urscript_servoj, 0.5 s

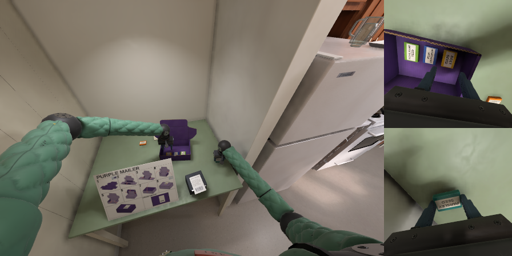R joints 15 26 -26 93 25 -86 27, 735 -274 31, 17 0 -98, 4 100 0, 59. L joints 79 28 -116 81 81 -56 56, 828 138 99, 4 0 -100, 4 100 0, 54. Torso joints 928. Base. Head -5 41. Camera 150 -7 914, 74 -6 -67, -8 -100 0
servoj([0.2551, 0.4521, -0.4473, 1.6272, 0.4364, -1.4991, 0.4646]) # right
rq_move(119) # right
servoj([1.3727, 0.4950, -2.0224, 1.4159, 1.4141, -0.9833, 0.9828]) # left
rq_move(130) # left
set_torso([0.928])
set_base([0.000, 0.000, 0.0000])
set_head([-0.0794, 0.7203])

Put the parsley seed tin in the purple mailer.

servoj([0.2736, 0.4686, -0.4293, 1.7059, 0.4617, -1.5905, 0.4805]) # right
rq_move(141) # right
servoj([1.3904, 0.5036, -2.0164, 1.4310, 1.4290, -1.0024, 0.9781]) # left
set_torso([0.927])
set_base([0.000, 0.000, 0.0003])
